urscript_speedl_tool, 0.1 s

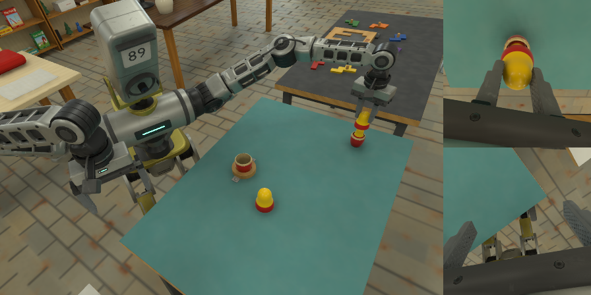R -273 474 367, 0 100 0, -88 0 -47, 110. L 414 601 730, 0 100 0, -67 0 74, 33. Base. Camera 730, -7 69 72, 99 10 0

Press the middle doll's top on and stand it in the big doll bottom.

speedl(in_tool([0.000, 0.000, 0.000, 0.00, 0.00, 0.00]), a=5) # right
rq_move(0) # right
speedl(in_tool([-0.006, -0.002, 0.009, 0.03, -0.01, -0.01]), a=5) # left
rq_move(200) # left
set_base([0.000, 0.000, 0.00])
